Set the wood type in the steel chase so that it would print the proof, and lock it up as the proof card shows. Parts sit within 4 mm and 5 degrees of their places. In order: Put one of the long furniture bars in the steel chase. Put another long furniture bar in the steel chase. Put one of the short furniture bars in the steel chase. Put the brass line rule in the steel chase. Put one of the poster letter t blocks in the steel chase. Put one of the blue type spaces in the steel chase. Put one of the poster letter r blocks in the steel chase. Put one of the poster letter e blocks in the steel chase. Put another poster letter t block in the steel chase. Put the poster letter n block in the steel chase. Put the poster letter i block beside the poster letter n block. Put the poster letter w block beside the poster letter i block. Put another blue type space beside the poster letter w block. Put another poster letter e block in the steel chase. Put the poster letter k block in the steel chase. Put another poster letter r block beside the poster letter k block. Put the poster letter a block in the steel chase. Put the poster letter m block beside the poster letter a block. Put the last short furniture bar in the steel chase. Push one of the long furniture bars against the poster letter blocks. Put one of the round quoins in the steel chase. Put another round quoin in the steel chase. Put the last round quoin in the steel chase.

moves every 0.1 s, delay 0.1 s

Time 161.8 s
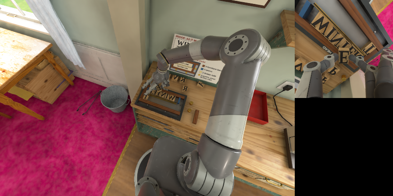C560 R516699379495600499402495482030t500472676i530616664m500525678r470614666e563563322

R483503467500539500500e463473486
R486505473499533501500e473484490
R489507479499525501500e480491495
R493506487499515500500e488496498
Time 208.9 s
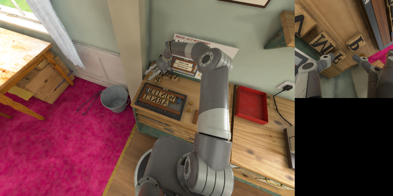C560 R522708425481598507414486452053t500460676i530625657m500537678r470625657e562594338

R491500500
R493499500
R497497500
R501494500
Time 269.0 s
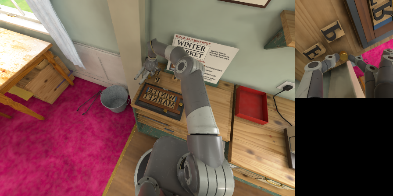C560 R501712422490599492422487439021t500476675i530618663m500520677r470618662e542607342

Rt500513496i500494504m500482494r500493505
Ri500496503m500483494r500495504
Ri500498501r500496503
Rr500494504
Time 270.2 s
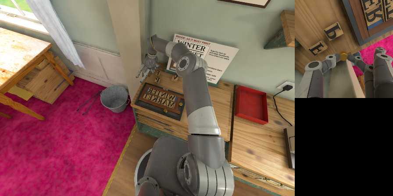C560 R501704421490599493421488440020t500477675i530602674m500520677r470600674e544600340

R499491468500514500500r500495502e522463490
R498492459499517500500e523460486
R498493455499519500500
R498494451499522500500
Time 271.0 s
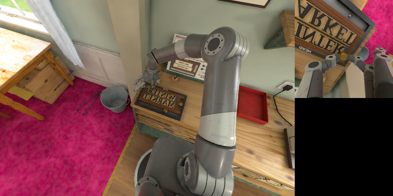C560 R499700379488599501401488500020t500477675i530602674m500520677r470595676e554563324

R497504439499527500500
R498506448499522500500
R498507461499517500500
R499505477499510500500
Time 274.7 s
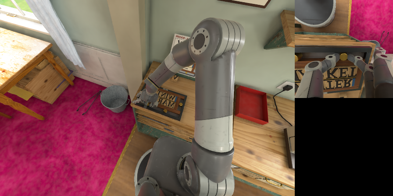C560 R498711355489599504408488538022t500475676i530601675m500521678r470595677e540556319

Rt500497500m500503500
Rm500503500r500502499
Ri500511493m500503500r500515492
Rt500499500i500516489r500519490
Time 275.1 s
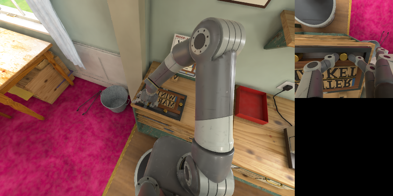C560 R497711355489599504408488538029t500472676i530604673m500525678r470598675e540556319

R500497500t500499500i500513491r500519489
R500492500r500514490
R500488500t500499500i500506495r500511491
R500484500i500506495r500508493
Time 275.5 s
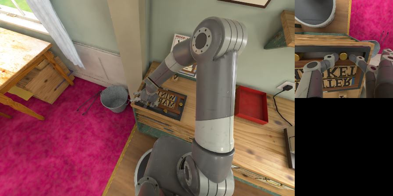C560 R498708355489599504408488538031t500472676i530616664m500526678r470616664e542554317

R503480500t500491500m500509500r500509492
R510475499500500498500t500483500i500505496m500517500r500505496
R518468498499500497500t500482500i500504496m500518500r500505496
R525459497498500496500
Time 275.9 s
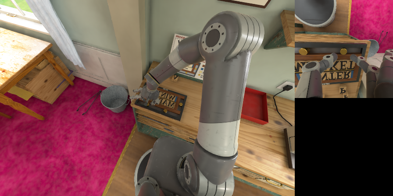C560 R502696354491600504408490538056t500459676i530622660m500539678r470623658e546546309

R529456497497500495500i500504497r500501499
R530458497497500495500i500503497r500501499
R526466497497500496500i500504496r500502498
R520477498498500496500i500502498
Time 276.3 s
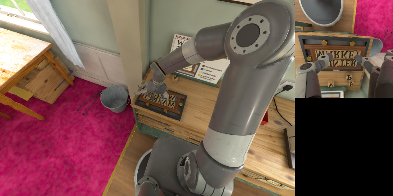C560 R513680353497600502407496538068t500453676i530623658m500545678r470623659e552536295

R513487499498500497500i500501499
hold
hold
hold
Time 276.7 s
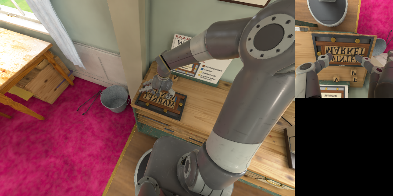C560 R518675352500600500407500538069t500453676i530625657m500545678r470623659e552535293

hold
hold
hold
hold
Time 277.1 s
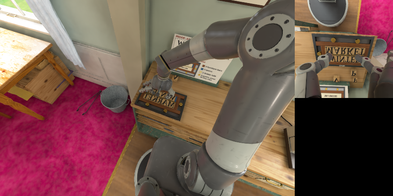C560 R518675352500600500407500538069t500453676i530625657m500545678r470623659e552535293

hold
hold
hold
hold
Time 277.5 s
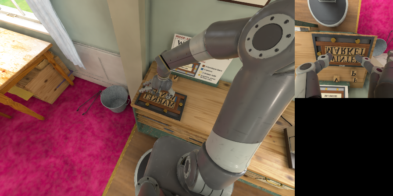C560 R518675353500600500407500538069t500453676i530625657m500545678r470623659e552535293

done
